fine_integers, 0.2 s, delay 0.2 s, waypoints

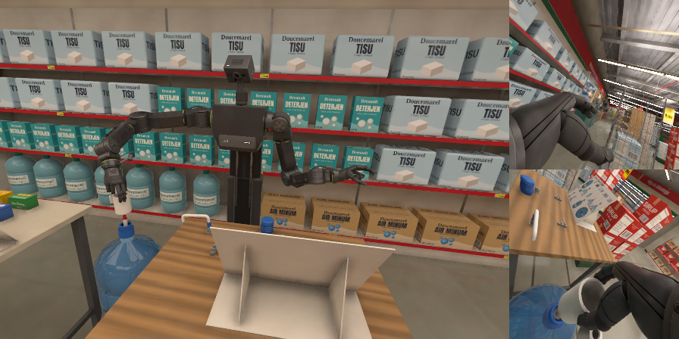R 536 -367 160, -2 0 -100, 69 73 -2, 51, tips 12 9 104, 20 73 105, 6 72 105, -8 36 47, -18 35 43. L 308 600 272, 52 84 -17, 70 -53 -48, 60, tips 13 -3 105, 20 -76 105, 6 -76 106, -8 -34 55, -17 -32 50. Base. Camera 1291 301 574, -94 -16 -30, -19 98 5
53556,-36661,16023,-11547,-28965,137,5055,1202,934,10447,1982,7266,10522,580,7231,10507,-841,3592,4682,-1830,3502,4313,30805,60048,27208,-18336,-4773,-11610,5998,1252,-326,10492,1973,-7579,10545,569,-7590,10554,-802,-3367,5533,-1749,-3235,5008,0,0,0

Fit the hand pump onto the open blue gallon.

53322,-37042,15165,-9655,-29647,119,3636,1701,5415,8751,1819,4687,10113,547,4999,9979,-852,3563,4684,-1774,3375,4435,30827,60147,27144,-18346,-4781,-11605,6008,1257,-332,10494,1996,-7536,10554,564,-7505,10587,-807,-3372,5536,-1794,-3310,4962,-41,-105,5
